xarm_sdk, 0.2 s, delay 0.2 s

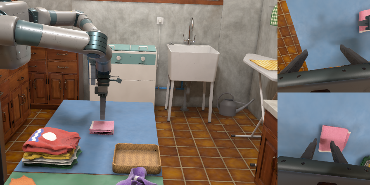R 497 91 839, 0 -15 -99, 7 -99 15, 51. L 423 334 971, 0 0 -100, -2 -100 0, 126. Base. Camera 689 -1511 1476, 0 96 -30, 100 1 3
right.set_servo_cartesian([496.9, 90.8, 838.8, 171.4, 0.8, 4.1])
right.set_gripper_position(338)
left.set_servo_cartesian([422.5, 334.2, 971.3, 180.0, 0.0, -1.0])
left.set_gripper_position(836)
base.move(0.0, 0.0, 0.0)

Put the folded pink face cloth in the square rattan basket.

right.set_servo_cartesian([498.3, 90.9, 797.0, 171.3, 0.4, 3.1])
left.set_servo_cartesian([422.4, 334.0, 971.1, 180.0, 0.1, -1.0])
base.move(0.0, -0.1, 0.0)
